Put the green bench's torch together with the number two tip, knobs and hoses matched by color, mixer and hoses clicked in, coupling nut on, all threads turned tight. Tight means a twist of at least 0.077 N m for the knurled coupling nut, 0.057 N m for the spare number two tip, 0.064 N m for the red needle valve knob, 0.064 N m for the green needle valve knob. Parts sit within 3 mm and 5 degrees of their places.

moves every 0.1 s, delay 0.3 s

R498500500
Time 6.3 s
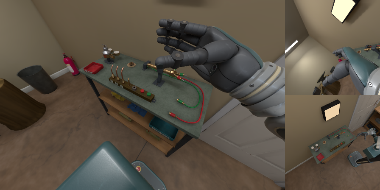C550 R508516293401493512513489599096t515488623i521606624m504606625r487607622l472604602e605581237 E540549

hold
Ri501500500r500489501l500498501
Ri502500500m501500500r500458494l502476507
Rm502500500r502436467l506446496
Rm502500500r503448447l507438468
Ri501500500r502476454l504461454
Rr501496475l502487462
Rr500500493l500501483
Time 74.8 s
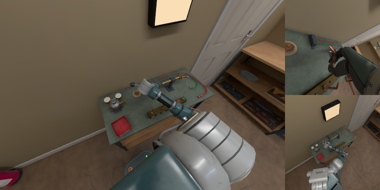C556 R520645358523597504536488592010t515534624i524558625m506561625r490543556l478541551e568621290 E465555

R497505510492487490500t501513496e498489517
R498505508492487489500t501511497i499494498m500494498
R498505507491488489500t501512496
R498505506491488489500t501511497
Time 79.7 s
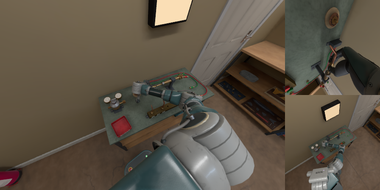C556 R520657376588540527455551573011t516534624i524559625m507562626r490543556l478541551e562608311 E465555

R506499502501500500500
R504499500507500503500t501512496i498493498m499494497
R502499499514500506500t501513496
R502499499517500508500t500514496i498492498m499493498
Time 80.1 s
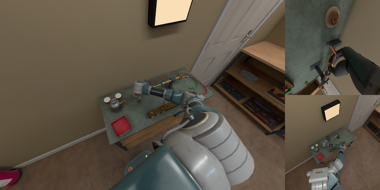C556 R522657377587541529452550572011t516535624i524559625m507562626r490543556l478541551e564607311 E465555

R502498499516500507500
R501498499510500504500
Rm500493497
R501498500502500500500
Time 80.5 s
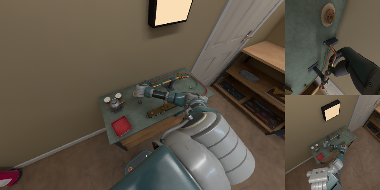C556 R523657378584542534449538578011t516535624i523559625m506561625r490543556l478541551e568607308 E465555

hold
hold
R501499499t500510497i499494498m500495498
R496499498500501500500t500504499i500498499m500498499e497499503
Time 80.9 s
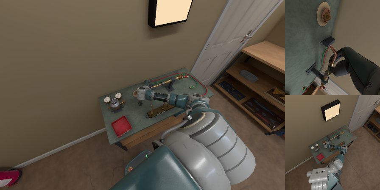C556 R522657378582542539448526581010t516535625i523559625m506561625r490543556l478541551e569608307 E465555

R480499492t500499500i500501500m500501500
R461499484t500499500i500501500m500501500
R449499479t500499500i500502500m500502500
R453501481t500494500i500506500m500506500r500498502l500499502
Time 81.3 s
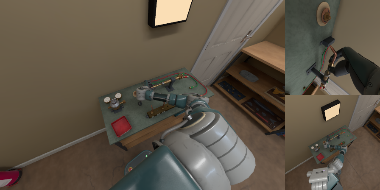C556 R521657377582542539448525582012t516534625i524560625m507561626r490543556l478541551e568608307 E465555

R471508491t499489500i500511500m500511500r500498506l500498505
R490515501t499484499i500515500m500515500r500499505
R497515508i500513500r500499503
R496512509r500500505l501500502
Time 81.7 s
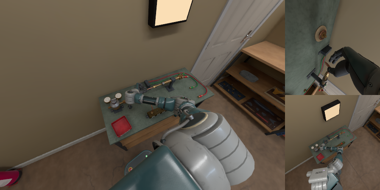C556 R504657371582542539448525582016t516531625i524562625m507564625r490542556l478541551e555615307 E465555

R493506511t500496500
R492501513r500500504l501500502
R493495514l500500502
R495490511
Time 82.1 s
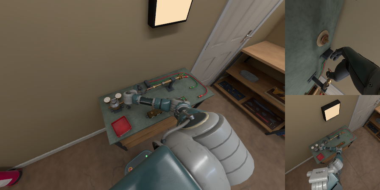C556 R501663373582542539448525582047t515516624i524577625m507578625r490540562l478539556e549617307 E465555

R497485507t500502500l500500502
R499482502
R501482496e506494506
R503484491
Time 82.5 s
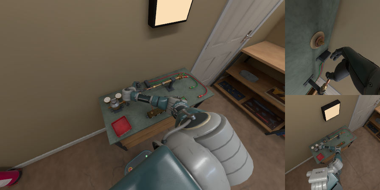C556 R498662380582542539448525582050t515513624i524578625m507579625r490540566l479539558e546616309 E465555

R505489487t499501500
R507494485
R507500484t499500500
R507505485t500499500
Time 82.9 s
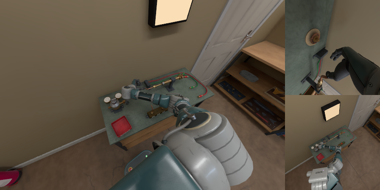C556 R499655378582542540448525582048t516516624i524578625m507579625r490540566l479539560e548614311 E465555

R505511488
R503515492
R500516497t501499501
R498516502
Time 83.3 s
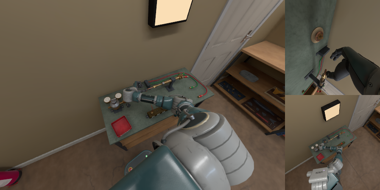C556 R501655373582542539448525582047t515516624i524578625m507579625r490540566l479539560e552614309 E465555

R496513508t501499500
R494508512
R493502514
R493497513t500501500
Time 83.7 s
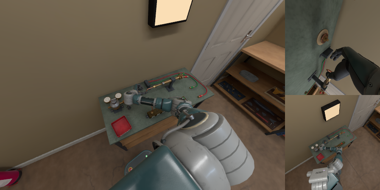C556 R501663372582542539448525582049t515514625i524578625m507579625r490540566l479539560e551616307 E465555

R494491511
R495486508t500502500
R498482504
R500482499
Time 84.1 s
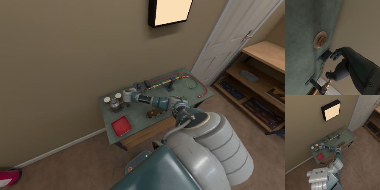C556 R499663378582542539448525582050t516514625i524578625m507579625r490540566l479539560e547616308 E465555

R503484493t499501500
R505487488
R506492485t498500500
R507498483e511498498
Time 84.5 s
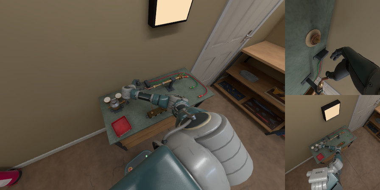C556 R498657380582542539448525582048t516515625i524578625m507579625r490540566l479539560e547615310 E465555

R506504484
R506509486t500499500
R504514491t500498500
R501516496t501498500
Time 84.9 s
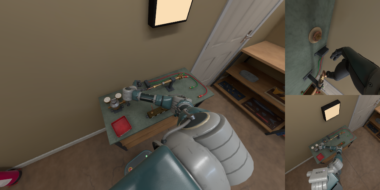C556 R501654374582542540448525581047t514517624i524578625m507579625r490540566l479539560e551614310 E465555

R498516501
R497514506
R495510511
R493505513
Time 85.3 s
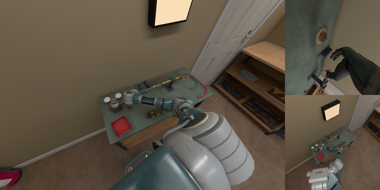C556 R502660371582542539448525582048t514515624i524578625m507579625r490540566l479539560e552616307 E465555

R493498514
R493492513
R495487509t500501500
R497483505
